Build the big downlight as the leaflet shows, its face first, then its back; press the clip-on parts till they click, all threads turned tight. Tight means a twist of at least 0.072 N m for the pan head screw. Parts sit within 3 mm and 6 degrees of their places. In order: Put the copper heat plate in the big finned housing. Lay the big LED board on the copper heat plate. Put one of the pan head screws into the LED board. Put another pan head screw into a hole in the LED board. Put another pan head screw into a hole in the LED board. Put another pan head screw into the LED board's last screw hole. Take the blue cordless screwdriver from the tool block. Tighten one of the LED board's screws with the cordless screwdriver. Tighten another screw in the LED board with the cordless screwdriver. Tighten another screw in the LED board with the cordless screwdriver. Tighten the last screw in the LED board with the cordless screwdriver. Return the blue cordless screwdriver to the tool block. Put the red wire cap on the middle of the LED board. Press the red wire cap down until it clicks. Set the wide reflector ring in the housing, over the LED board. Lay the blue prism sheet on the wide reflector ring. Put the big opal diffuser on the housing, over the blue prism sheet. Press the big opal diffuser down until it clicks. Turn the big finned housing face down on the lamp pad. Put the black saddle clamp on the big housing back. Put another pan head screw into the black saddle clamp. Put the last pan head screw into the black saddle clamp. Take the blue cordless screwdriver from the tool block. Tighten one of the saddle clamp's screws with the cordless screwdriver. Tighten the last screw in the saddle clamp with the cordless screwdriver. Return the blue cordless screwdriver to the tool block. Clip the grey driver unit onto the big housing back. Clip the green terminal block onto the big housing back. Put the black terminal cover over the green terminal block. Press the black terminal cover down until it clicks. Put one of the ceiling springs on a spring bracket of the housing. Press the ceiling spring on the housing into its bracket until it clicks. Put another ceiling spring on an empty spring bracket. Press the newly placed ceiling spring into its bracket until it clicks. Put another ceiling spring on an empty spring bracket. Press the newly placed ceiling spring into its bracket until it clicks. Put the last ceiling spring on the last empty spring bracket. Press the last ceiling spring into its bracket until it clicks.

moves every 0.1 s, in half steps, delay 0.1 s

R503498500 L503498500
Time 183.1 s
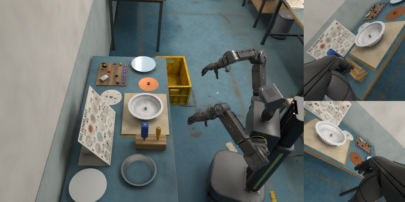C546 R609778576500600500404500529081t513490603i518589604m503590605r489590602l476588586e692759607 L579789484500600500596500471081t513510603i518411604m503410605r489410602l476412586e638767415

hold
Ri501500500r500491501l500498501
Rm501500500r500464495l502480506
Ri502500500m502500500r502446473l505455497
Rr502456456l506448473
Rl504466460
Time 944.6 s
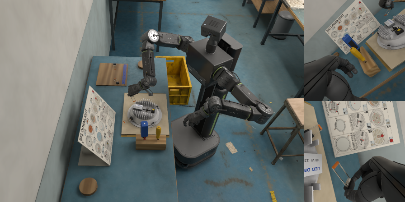C546 R485816563482588544407500463008t513525604i513555605m505537552r492536547l482535543e513736618 L576790483500600500599500511053t513493604i520428605m505428605r491466555l482468550e671764486

B460524500
B469519500
B481512500
B492505500
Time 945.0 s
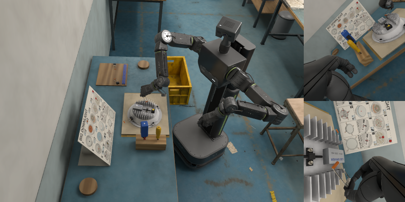C546 R502816563482588544407499463008t513525604i513555605m505537552r492536547l482535543e529737618 L592790483500600500599500511053t513493604i520428605m505428605r491466555l482468550e686764485

hold
hold
hold
hold
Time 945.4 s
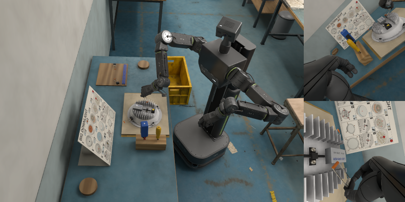C546 R500817563482588544407500463008t513525604i513555605m505537552r492536547l482535543e529736618 L591790483501600500599499510053t513493604i520428605m505428605r491466555l482468550e687764485

hold
hold
hold
hold
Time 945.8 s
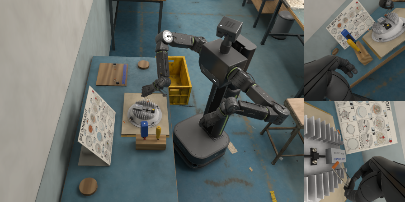C546 R501816563482588544407500463008t513525604i513555605m505537552r492536547l482535543e530736618 L592790483500600500599500511053t513493604i520428605m505428605r491466555l482468550e687764485

hold
hold
R510496484500498500500
R518492462500496500500
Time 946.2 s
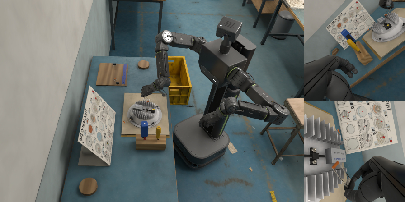C546 R501816563482588544407500462008t513525604i513555605m505537552r492536547l482535543e530736617 L592790483500600500599500511053t513493604i520428605m505428605r491466555l482468550e687764485

R528478432500492500500
R538464411500490500500
R546454394500488500500e544496425
R551456384497488500500e554498415
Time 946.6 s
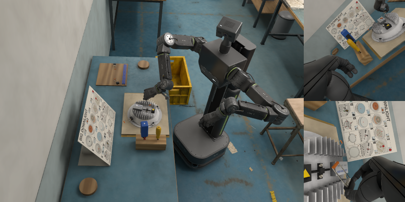C546 R507812549480588543409500458008t513525604i513555605m505537552r492536547l482535543e534737608 L592790483501600500599499511053t513493604i520428605m505428605r491466555l482468550e687764485

R552476380497486500500e547530414
R549508383497486500500e541560416
R541554402500486500500e528596426
R531590426499486501500e520612441
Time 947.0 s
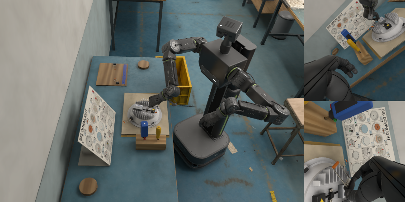C546 R515811529477588541413501451008t513525604i513555605m505537552r492536547l482535543e541744594 L592790483500600500599500511053t513493604i520428605m505428605r491466555l482468550e687764485

R521610456499488501500e510616462
R514610477497488500500e503610483 Le500500500
R507592493e499594496 Le499500499
R504568499497494500500e497574503
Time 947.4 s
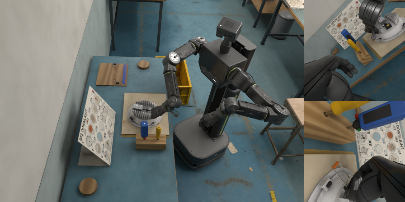C546 R517829522475588540416501446008t514525604i513555605m505537552r492536547l482535543e542762589 L592790483500600500599500511053t513493604i520428605m505428605r491466555l482468550e687764485

R500540503499496501500
hold
R500506503
hold
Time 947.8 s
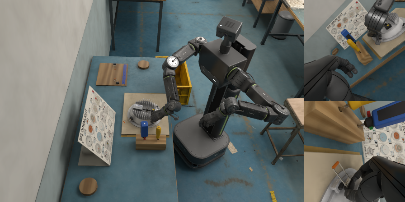C546 R517834522474588539417500444008t514525604i513555605m505537552r492536547l482535543e542768589 L592790483500600500599500511053t513493604i520428605m505428605r491466555l482468550e687764485

hold
hold
R501500504499500499500t502520493i503481493m500500501
R500502506499502496500t503527489i504474489
R499504507497506494500t503527488i504473488
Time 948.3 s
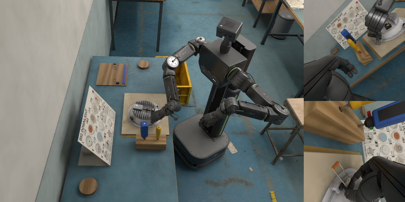C546 R517834522475589539417501444007t514526604i514554605m505537553r492536547l482535543e542768590 L592790483500600500599500511053t513493604i520428605m505428605r491466555l482468550e687764485

R499504510499506493500t503527488
R499506510497506494500m500500499
R499508507
R499510504
